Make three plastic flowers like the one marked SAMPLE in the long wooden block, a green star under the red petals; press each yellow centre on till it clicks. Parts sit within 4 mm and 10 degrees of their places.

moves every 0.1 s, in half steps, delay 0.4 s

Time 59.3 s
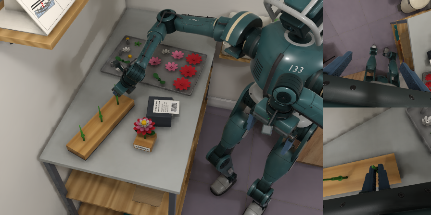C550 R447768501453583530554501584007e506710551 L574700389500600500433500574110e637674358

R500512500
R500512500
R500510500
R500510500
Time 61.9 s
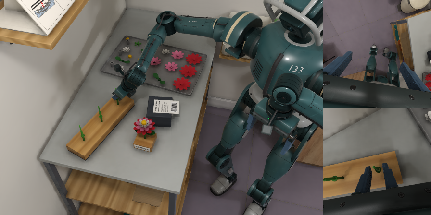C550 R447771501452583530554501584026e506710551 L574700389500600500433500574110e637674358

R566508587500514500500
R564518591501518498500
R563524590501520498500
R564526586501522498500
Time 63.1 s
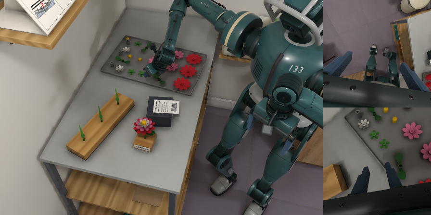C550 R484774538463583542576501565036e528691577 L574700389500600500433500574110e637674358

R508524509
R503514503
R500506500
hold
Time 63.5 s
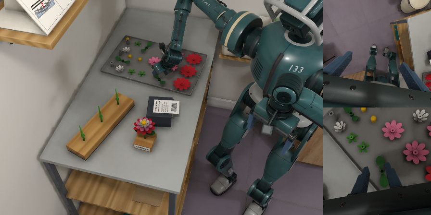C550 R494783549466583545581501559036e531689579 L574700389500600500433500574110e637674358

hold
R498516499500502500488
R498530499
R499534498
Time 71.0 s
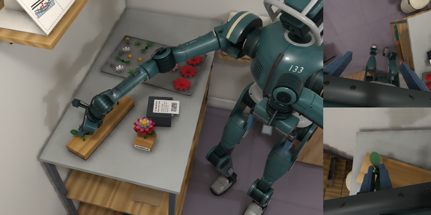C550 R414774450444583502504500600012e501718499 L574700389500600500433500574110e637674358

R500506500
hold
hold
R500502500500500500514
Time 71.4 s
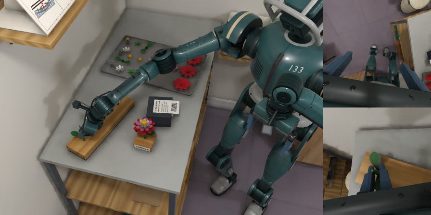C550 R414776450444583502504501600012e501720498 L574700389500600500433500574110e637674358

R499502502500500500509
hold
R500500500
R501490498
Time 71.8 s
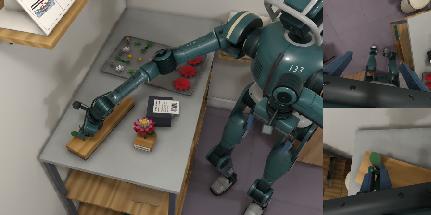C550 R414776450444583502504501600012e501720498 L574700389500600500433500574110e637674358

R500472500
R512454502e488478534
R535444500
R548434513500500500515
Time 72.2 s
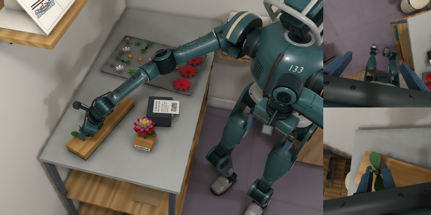C550 R414776450444583502504501600021e501720498 L574700389500600500433500574110e637674358

R546424533
R539424556
R534432575499504498500
R531446589501506498500
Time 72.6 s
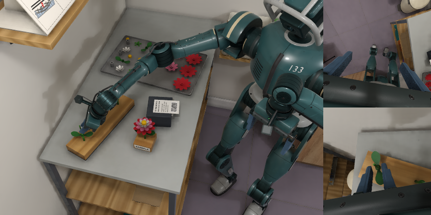C550 R419766451443582502504501600023e499716505 L574700389500600500433500574110e637674358

R529458597501508498500
R528468600501508498500
R527474604501508498500
R526480608501510498500
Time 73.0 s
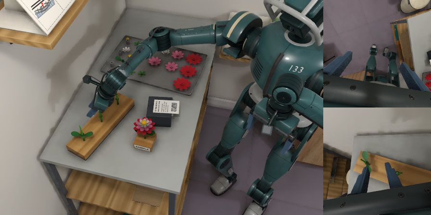C550 R427751464443582503506501600036e498711524 L574700389500600500433500574110e637674358

R526486608500512500500
R524490608500512500500
R523494609501512498500
R523498609501512498500
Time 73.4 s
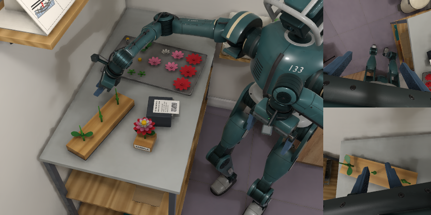C550 R433744485444582506511500599036e502707544 L574700389500600500433500574110e637674358

R521502609500512500500
R521506611500514500500
R519510610500514500500
R517514610500512500500e557474547
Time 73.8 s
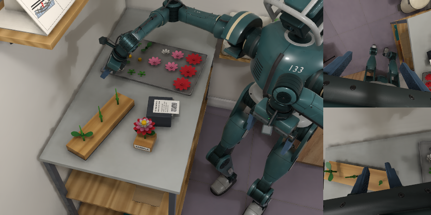C550 R438742509445582511520500598036e512702561 L574700389500600500433500574110e637674358

R516518607501512498500e557474540
R514522607500512500500e551476532
R513528608500514500500
R510534605500512500500
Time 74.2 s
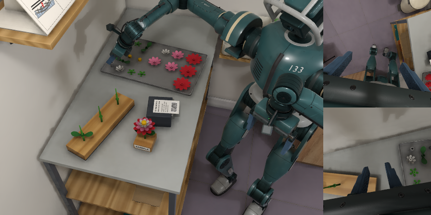C550 R442744532445582516529501596036e524695574 L574700389500600500433500574110e637674358

R507542602500512500500
R504550595500510500500
R504558591500510500500
R502568584500510500500
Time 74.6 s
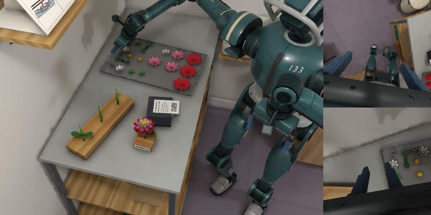C550 R444749555447582521538501592036e535689582 L574700389500600500433500574110e637674358

R501578571500508500500
R500584556500506500500
R499582539502504501500e471526487
R497570522
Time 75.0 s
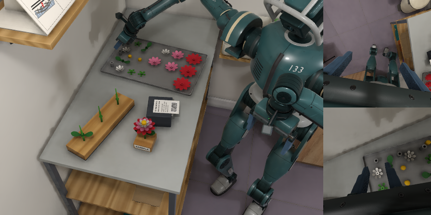C550 R445761575449583525545501589036e540687584 L574700389500600500433500574110e637674358

R499554510
R501538504
R502524501
R500512500
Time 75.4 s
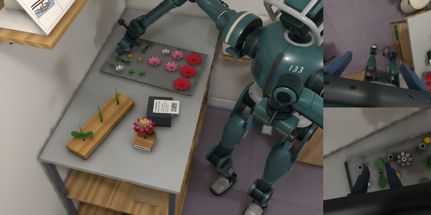C550 R445779586450582527549501587036e535690581 L574700389500600500433500574110e637674358

hold
hold
R500500500
hold
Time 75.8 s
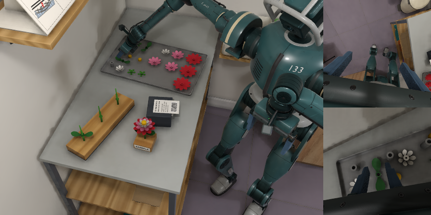C550 R445786587450582527549501587036e531693579 L574700389500600500433500574110e637674358

R501508496500502500488
R504524493
R505532491
R504530495
R503524497
R500514500
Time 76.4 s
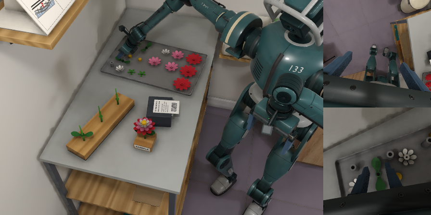C550 R445788586450582527549501587036e530694579 L574700389500600500433500574110e637674358

R500506500
R500502500
hold
hold
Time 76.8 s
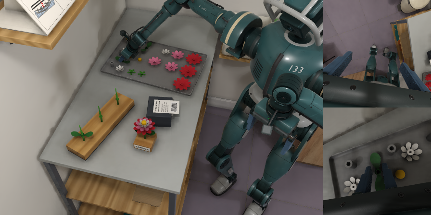C550 R446794585450582528549501587024e527696577 L574700389500600500433500574110e637674358

R500500500500500500476
hold
hold
hold
hold
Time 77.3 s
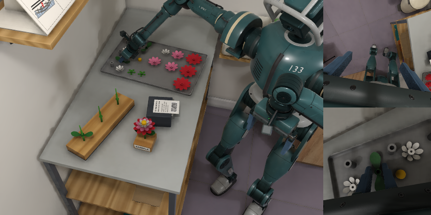C550 R445794585450582528549501587024e527696576 L574700389500600500433500574110e637674358

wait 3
R500486500
R501472498
R500454494
R497442482
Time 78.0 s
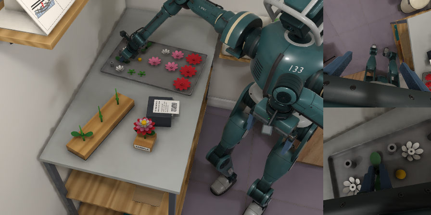C550 R445794585450582527549501587012e527696576 L574700389500600500433500574110e637674358

R493430460
R491428439e519492512
R490434424500502500500e507500504
R486442414e491506495
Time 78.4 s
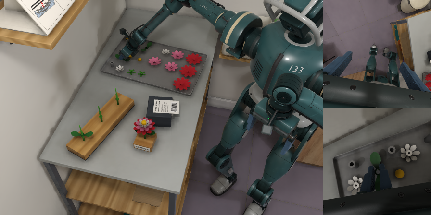C550 R445789585450582528549501587012e529694578 L574700389500600500433500574110e637674358

R486454408501502498500e479512487
R483460405e472518483
R484466401
R485468399500502500500
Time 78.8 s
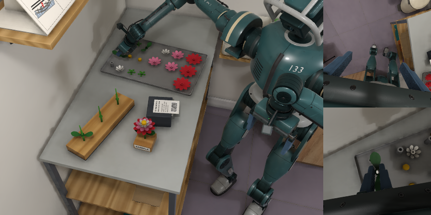C550 R444774573450582528550501587012e533691581 L574700389500600500433500574110e637674358

R485474399
R485478399
R485480397500502500500
R485482397
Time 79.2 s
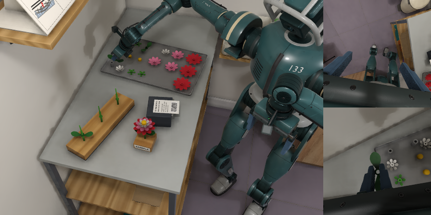C550 R441763551451583528551500586012e525696575 L574700389500600500433500574110e637674358

R485484397
R483486397499502502500
R484490395
R484492395
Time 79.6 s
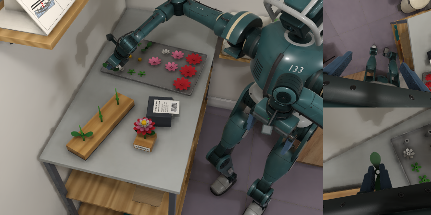C550 R438759531452583529552500585012e517700568 L574700389500600500433500574110e637674358

R486492395e461512415
R487496400e466508412
R487498406e472508414
R487502419e480508423
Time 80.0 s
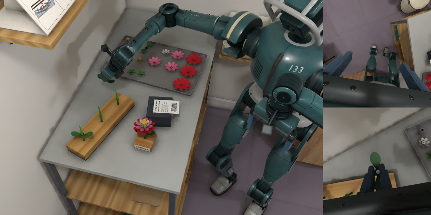C550 R435756509452583530553501585012e507705553 L574700389500600500433500574110e637674358

R490504436e487504440
R493506454
R496508472
R498510485500502500500
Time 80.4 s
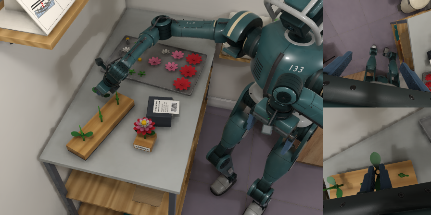C550 R432755488452583530553500585012e500707535 L574700389500600500433500574110e637673358

hold
hold
hold
R499506502
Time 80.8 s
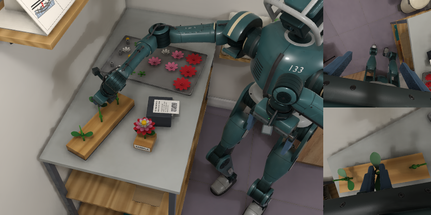C550 R430756477452583530553501585012e497709524 L574700389500600500433500574110e637674358

R498514499
R498522499
R498528499
R499532502
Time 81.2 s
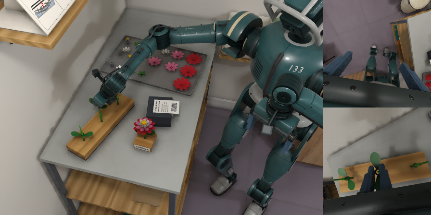C550 R430757476452583530554500584012e497709524 L574700389500600500433500574110e637674358

R500534500
R500528500
R500522500
R500516500
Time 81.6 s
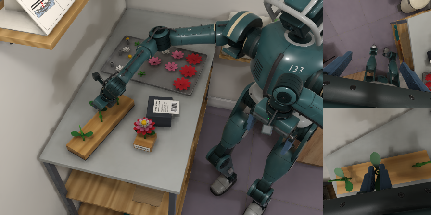C550 R430763477452583530554500584012e498711523 L574700389500600500433500574110e637674358

R500512500
R500508500
hold
hold
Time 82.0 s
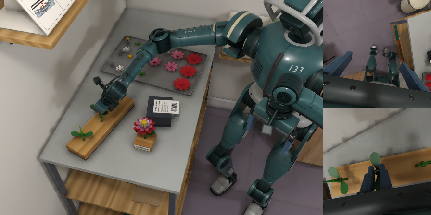C550 R430768477452583530554500584012e498713522 L574700389500600500433500574110e637674358

R500500500
R500494500
R500492500
R500490500
hold
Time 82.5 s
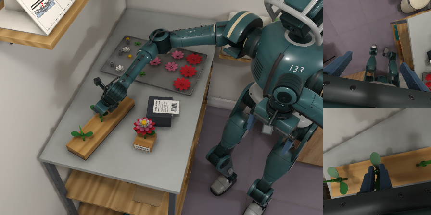C550 R430768476452582530554501584012e498713522 L574700389499600500433500574110e637674358

hold
hold
R499502502
R499504502
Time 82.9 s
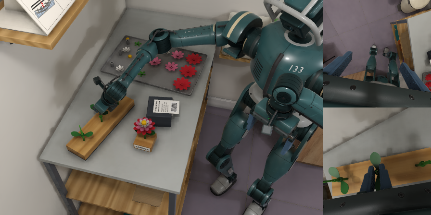C550 R430767476452583530554500584012e498713522 L574700389500600500433500574110e637674358

R500508500
R500508500
R502508501
R502506501
R500504500
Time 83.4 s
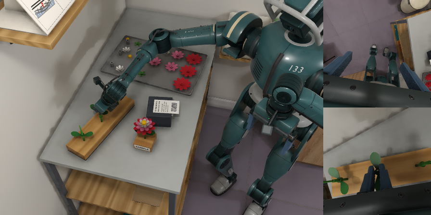C550 R430767477452583530554500584012e498713523 L574700389500600500433500574110e637674358

hold
hold
hold
R500504500
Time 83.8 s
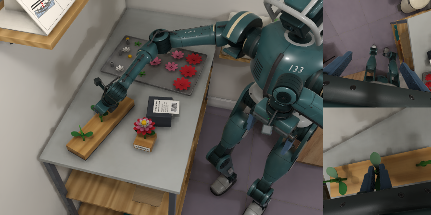C550 R430769477452583530554500584012e498713522 L574700389500600500433500574110e637674358

R500508500
R500510500
R500512500
R500512500
R500510500
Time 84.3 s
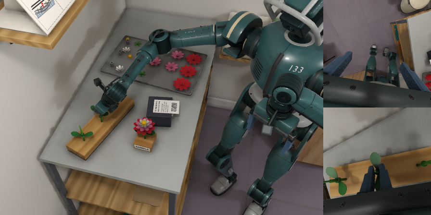C550 R430770477452583530554500584012e498714522 L574700389500600500433500574110e637674358

R500510500
R500512500
R500512500
R500512500
